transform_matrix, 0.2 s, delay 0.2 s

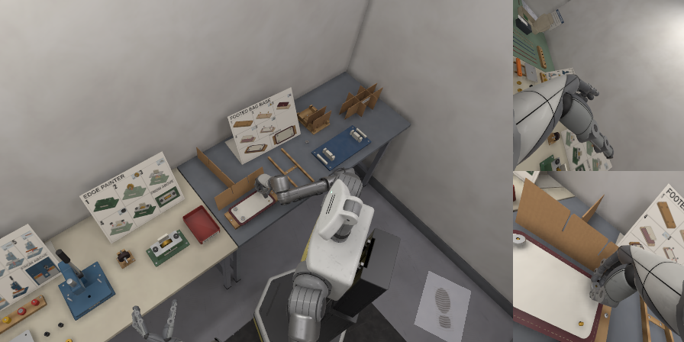R 452 -335 46, 0 2 -100, 88 -48 -1, 13, tips 16 35 134, 26 64 135, 6 64 135, -11 46 60. L 508 452 488, 57 -81 17, -82 -57 2, 104, tips 9 10 133, 25 -112 135, 7 -113 135, -11 -113 131. Base. Camera 146 596 1735, 19 -51 -84, -91 -41 4
right matrix: 0.478 0.878 0.000 0.452 0.878 -0.478 0.018 -0.335 0.015 -0.008 -1.000 0.046; gripper: 0.013; thumb: 0.016 0.035 0.134; index: 0.026 0.064 0.135; middle: 0.006 0.064 0.135; ring: -0.011 0.046 0.060
left matrix: -0.082 -0.821 0.565 0.508 0.154 -0.571 -0.806 0.452 0.985 0.022 0.173 0.488; gripper: 0.104; thumb: 0.009 0.010 0.133; index: 0.025 -0.112 0.135; middle: 0.007 -0.113 0.135; ring: -0.011 -0.113 0.131
base: 0.000 0.000 0.000

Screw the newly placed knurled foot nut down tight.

right matrix: 0.882 0.472 0.001 0.453 0.472 -0.882 -0.003 -0.333 -0.001 0.003 -1.000 0.046; gripper: 0.000; thumb: 0.016 0.046 0.131; index: 0.025 0.060 0.133; middle: 0.006 0.060 0.134
left matrix: -0.083 -0.821 0.565 0.508 0.154 -0.571 -0.807 0.452 0.985 0.020 0.173 0.487
